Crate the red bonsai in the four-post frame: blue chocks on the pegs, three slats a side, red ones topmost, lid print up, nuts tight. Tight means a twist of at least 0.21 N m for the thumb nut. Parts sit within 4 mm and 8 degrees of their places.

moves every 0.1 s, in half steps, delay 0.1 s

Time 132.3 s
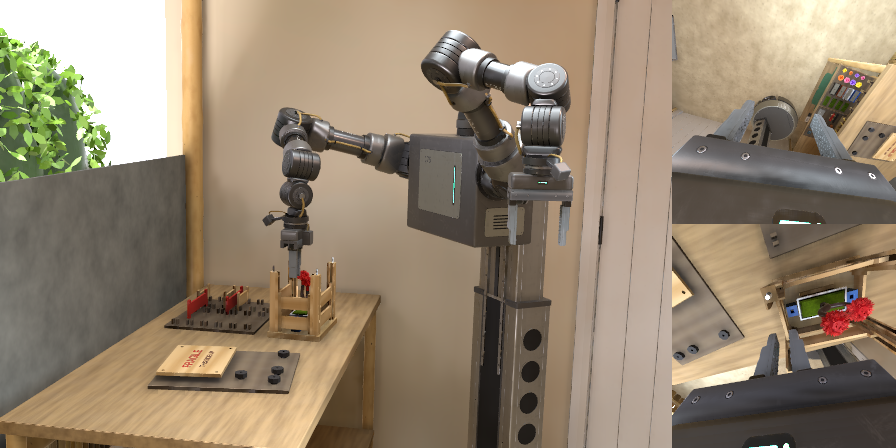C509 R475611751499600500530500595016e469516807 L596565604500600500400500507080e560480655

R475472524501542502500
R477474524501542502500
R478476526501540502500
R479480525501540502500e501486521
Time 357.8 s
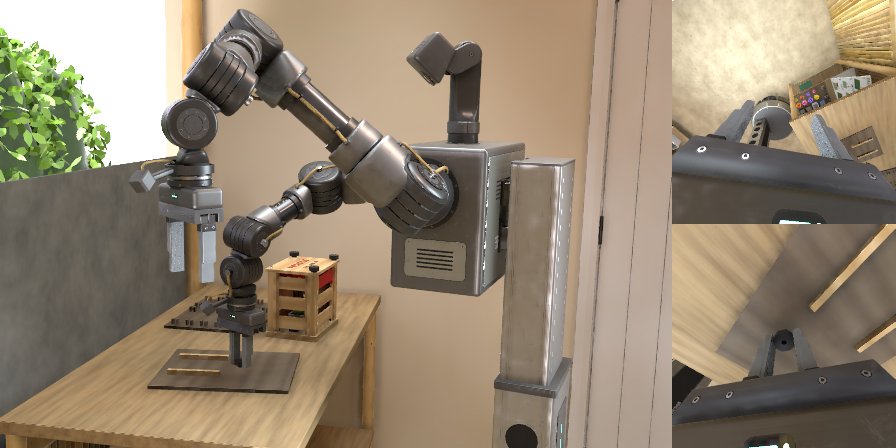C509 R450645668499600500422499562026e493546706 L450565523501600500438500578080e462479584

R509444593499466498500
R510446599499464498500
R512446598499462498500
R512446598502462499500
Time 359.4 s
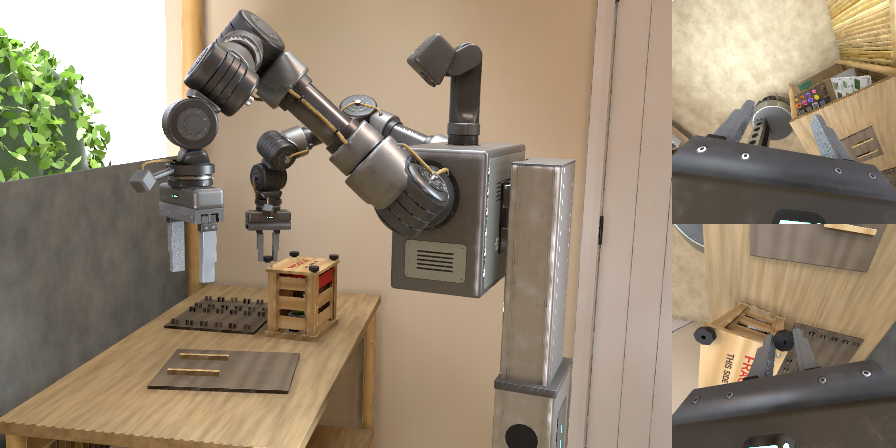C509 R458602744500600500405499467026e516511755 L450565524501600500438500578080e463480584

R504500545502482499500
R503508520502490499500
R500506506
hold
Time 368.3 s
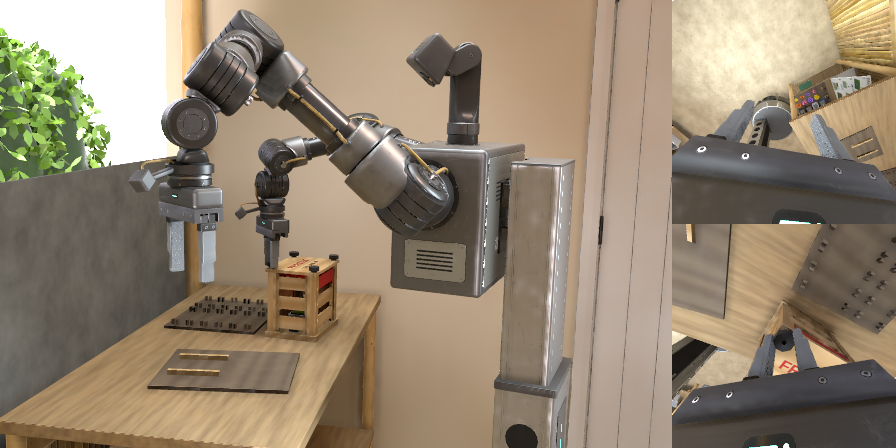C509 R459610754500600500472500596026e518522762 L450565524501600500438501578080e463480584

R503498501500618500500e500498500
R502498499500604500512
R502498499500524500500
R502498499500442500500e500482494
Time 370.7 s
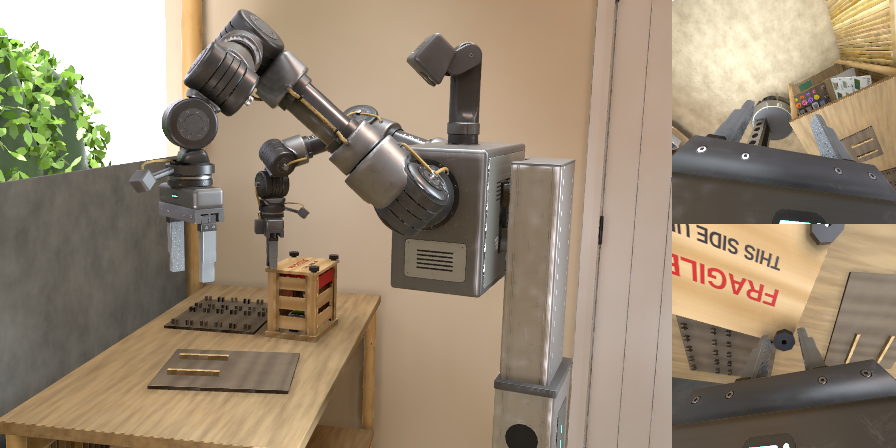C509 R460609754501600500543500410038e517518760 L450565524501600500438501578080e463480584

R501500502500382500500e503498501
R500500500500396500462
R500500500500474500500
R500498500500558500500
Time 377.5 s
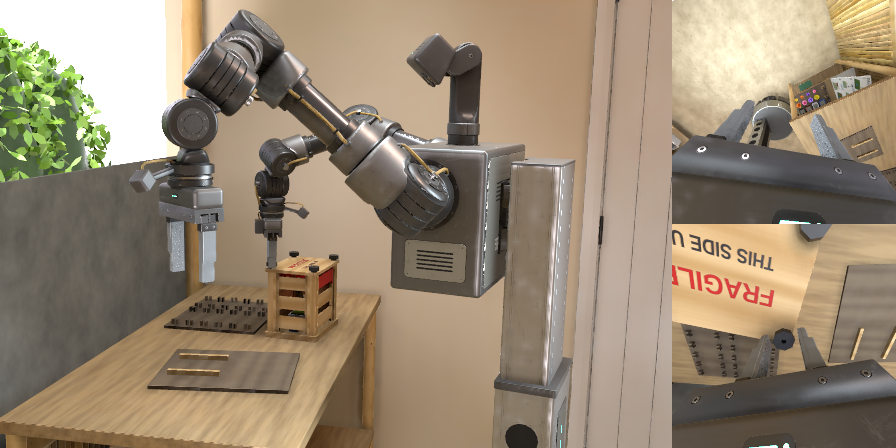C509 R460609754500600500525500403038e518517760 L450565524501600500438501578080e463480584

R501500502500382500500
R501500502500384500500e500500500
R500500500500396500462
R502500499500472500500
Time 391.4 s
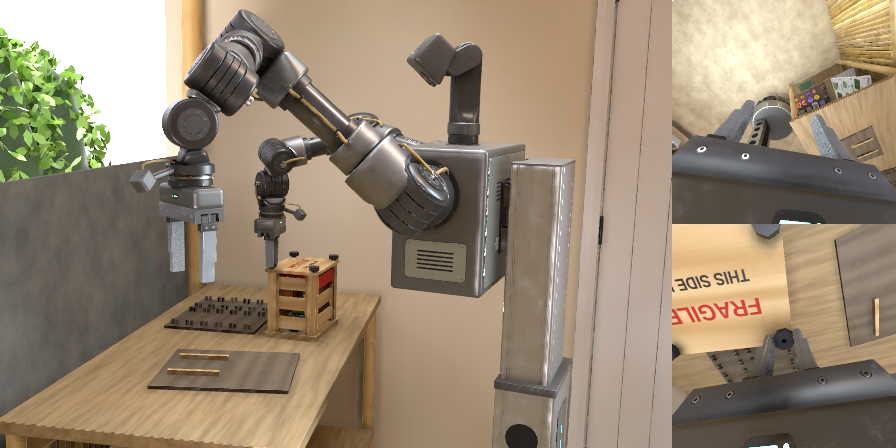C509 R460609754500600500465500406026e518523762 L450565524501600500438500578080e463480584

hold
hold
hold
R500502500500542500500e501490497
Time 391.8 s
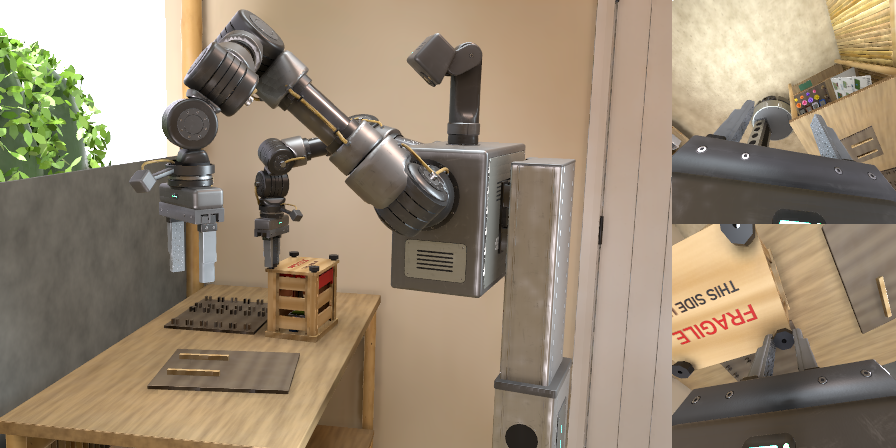C509 R460609754500600500460500408026e518523762 L450565523501600500438500578080e463480584

R500502500500584500500
R500502500500606500500e500500500
R501502502500606500500e500500500
R501500502500606500500e503496501
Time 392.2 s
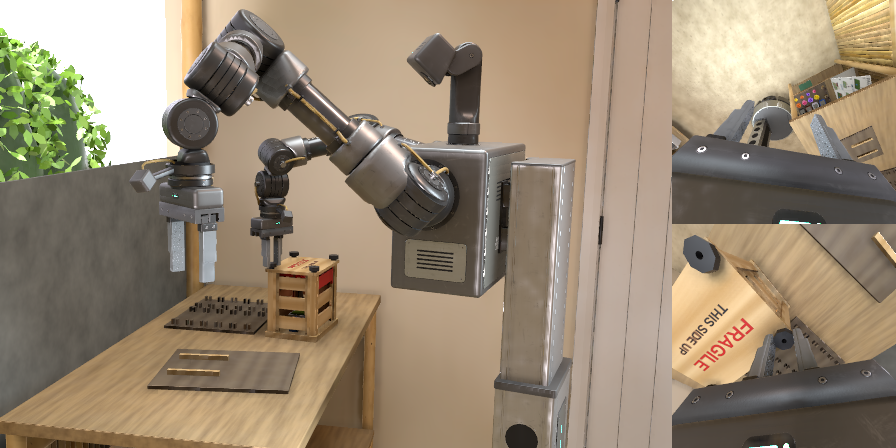C509 R460609754500600500418500443026e518522762 L450565524501600500438500578080e463480584

R501500502500602500500e503496501
R501500502500588500500
R501500502500572500500e503502503
R501500502500560500500
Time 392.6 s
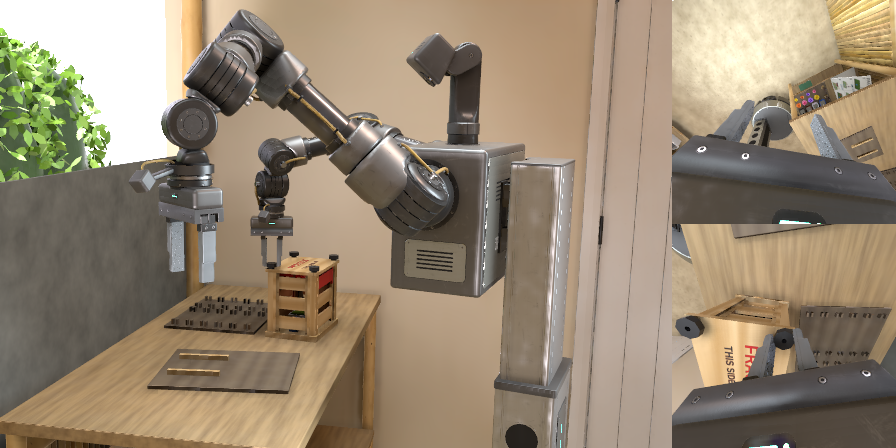C509 R460609754500600500400500500026e518522762 L450565524501600500438500578080e463480584

R501500502500558500500e500498500
R501500502500558500500
R501500502500558500500e500500500
R501500502500558500500
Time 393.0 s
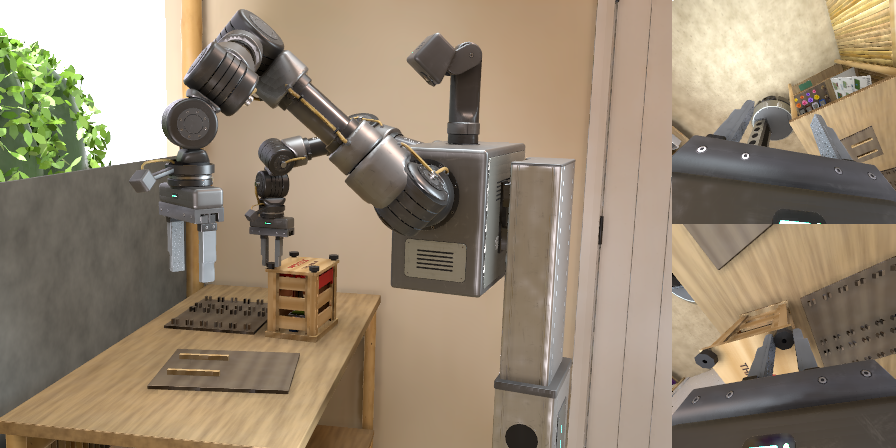C509 R460609754500600499411500545026e518523762 L450565524501600500438500578080e463480584

R501500502500558500500e501490497
R501500502500558500500
R501500502500556500500
R501500502500558500500e499496498
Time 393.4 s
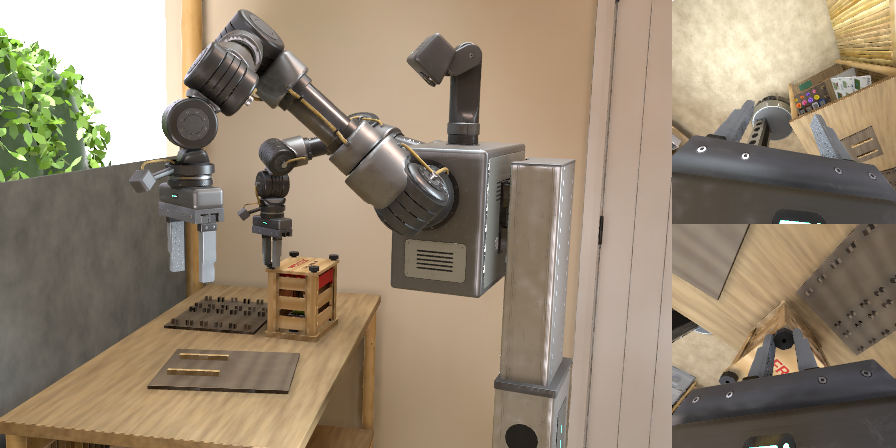C509 R460609754500600500436500577026e518523762 L450565524501600500438500578080e463480584

R501500502500558500500
R503500501500558500500
R503500501500556500500
R500500500500488500500
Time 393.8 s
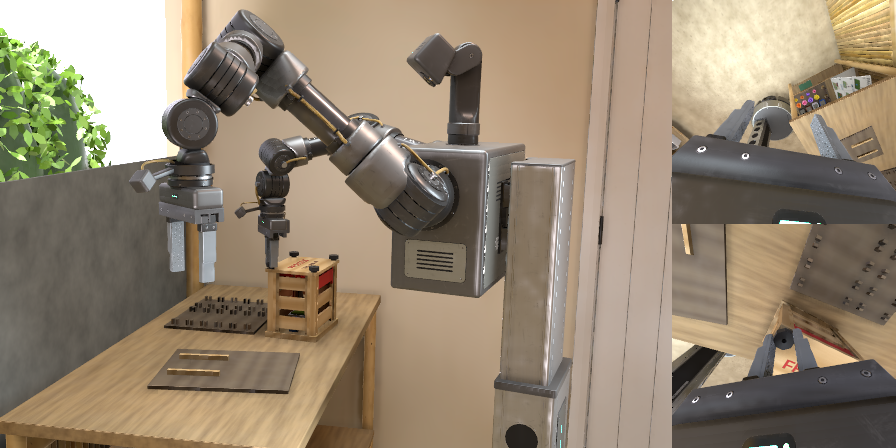C509 R459609754499600500471500596026e518523763 L450565524501600500438501578080e463480584

hold
R500500500
hold
hold
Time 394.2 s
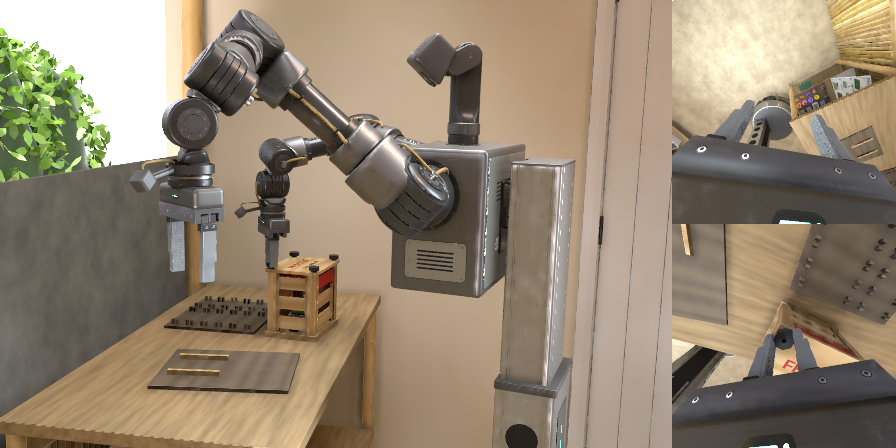C509 R459609754499600500462500593026e518523762 L450565524501600500438500578080e463480584

R500502500500502500500
R500506500500514500500
R500512500500528500500
R500514500500536500500
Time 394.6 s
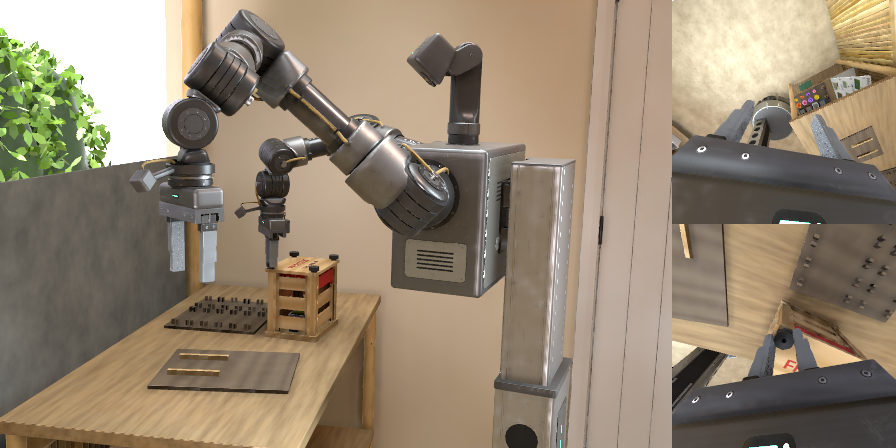C509 R459609754499600500470500595026e518523762 L450565524501600500438500578080e463480584

R500516500500534500500
R500516500500522500500
hold
hold
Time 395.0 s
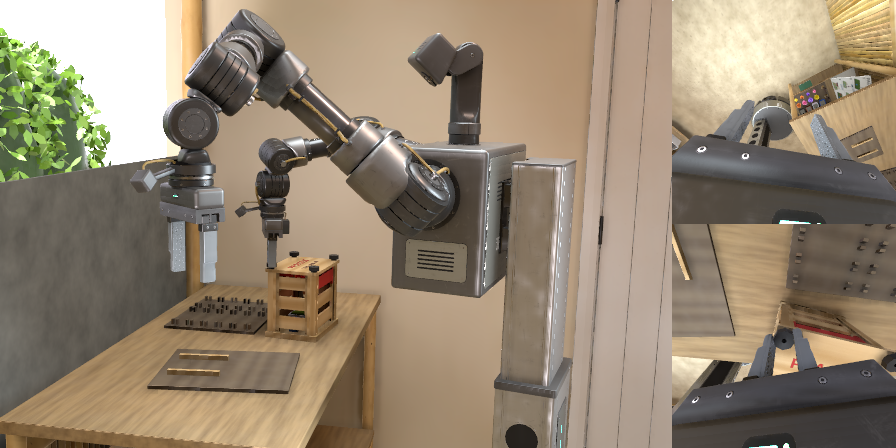C509 R459609754499600500484500599026e518524763 L450565523500600500438500578080e463480584

R498502501500500500512
hold
hold
R500500500
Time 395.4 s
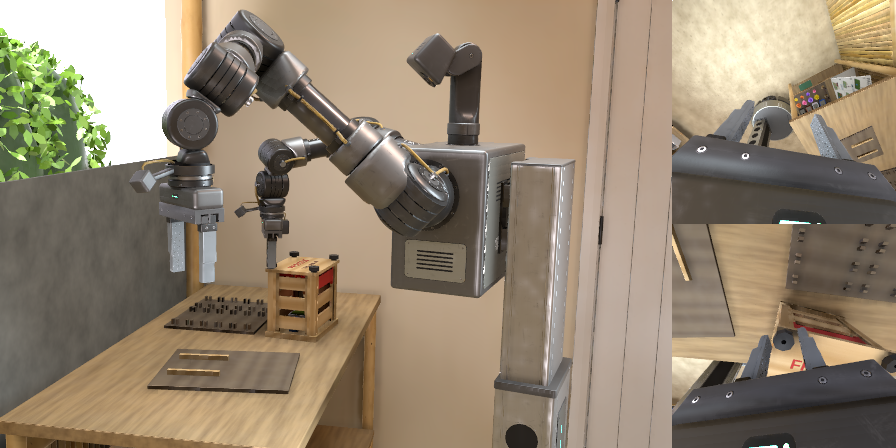C509 R459610754499600500484500599038e518525763 L450565524501600500438501578080e463480584

R502492499
R506476498500502500500e505470496
R512458493e513444495
R535442485500502500500e531434508
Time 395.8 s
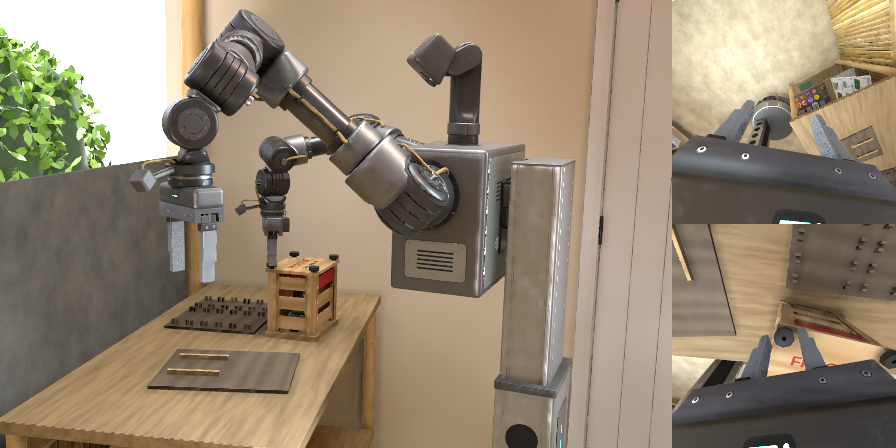C509 R460606754499600500485500599038e519519762 L450565524501600500438501578080e463480584

R559434475500502500540e550436524
R577432471500500500540e561432526
R582432467500500500540e562436523
R582436467499500498532e561442520
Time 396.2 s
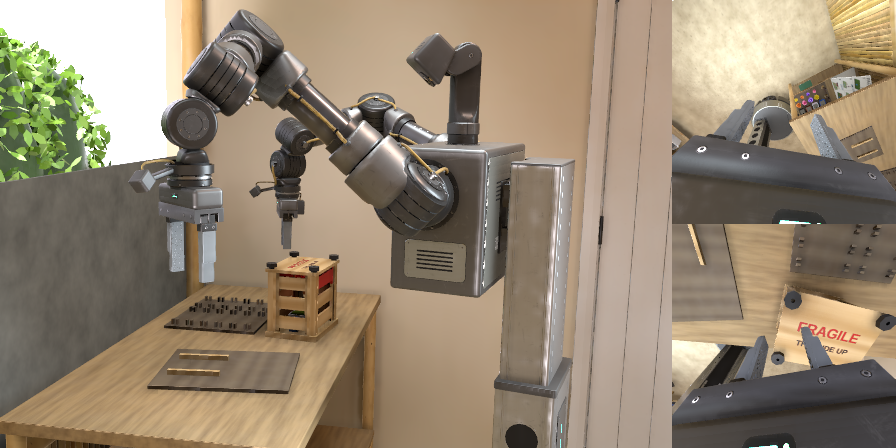C509 R474592748499600500485499599062e531506767 L450565524501600500438501578080e463480584

R573440468e557440510
R561452475e549450505
R544464481e536468504
R522482492
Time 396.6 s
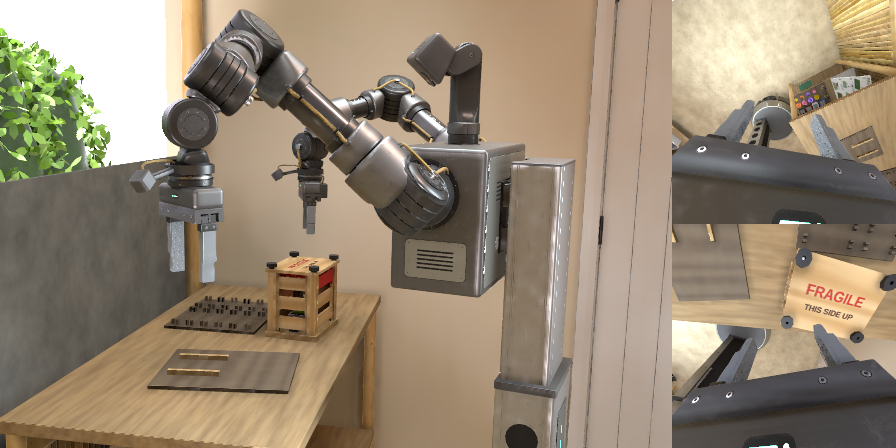C509 R486582743499600500485500599079e541496769 L450565524501600500438500578080e463480584

hold
hold
hold
hold
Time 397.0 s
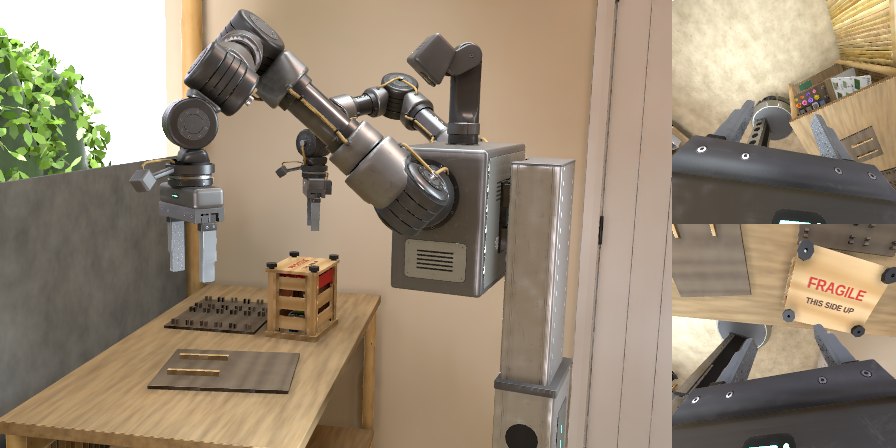C509 R487582743500600500485500599079e541496769 L450565524501600500438501578080e463480584

hold
hold
hold
R500500500
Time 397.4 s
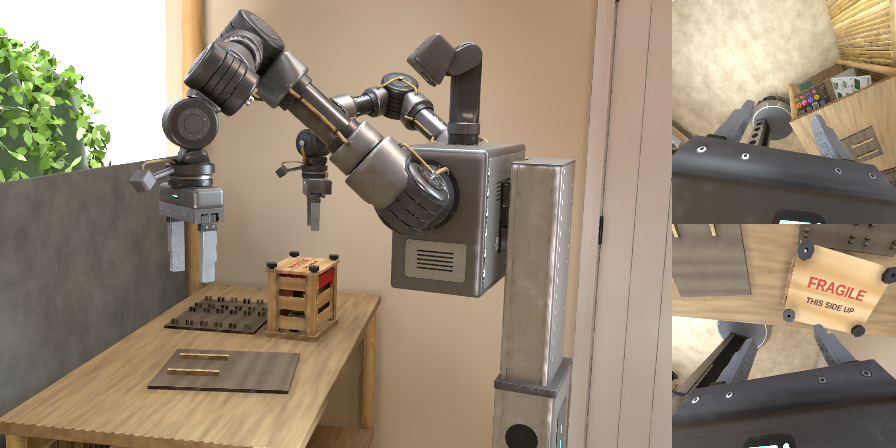C509 R487581743500600500485500599079e541496769 L450565524501600500438500578080e463480584

hold
hold
hold
hold
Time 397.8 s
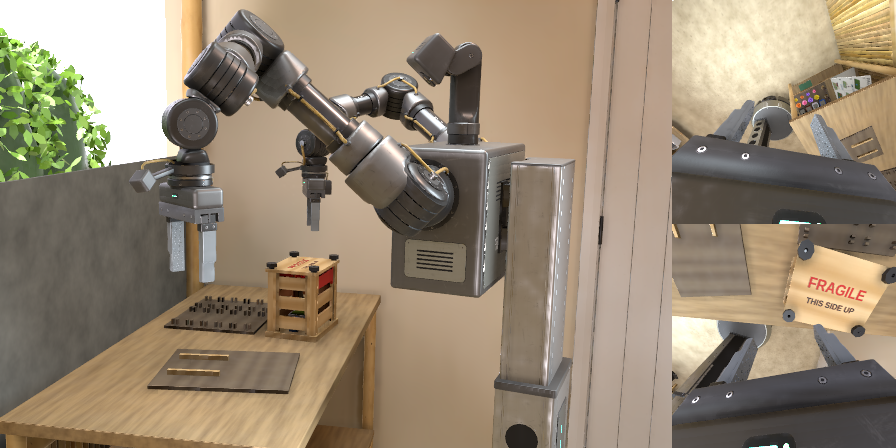C509 R487581743500600500485500599079e541496769 L450565524501600500438501578080e463480584

hold
hold
hold
hold
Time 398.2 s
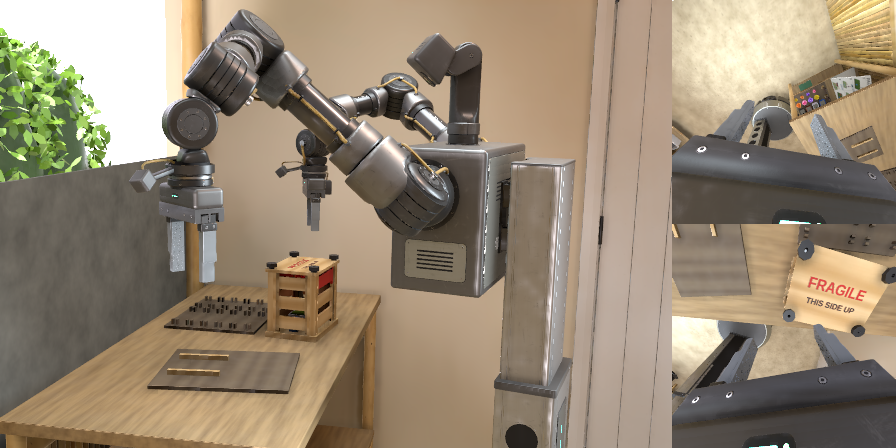C509 R487581743500600500485500599079e541496769 L450565524501600500438500578080e463480584

done
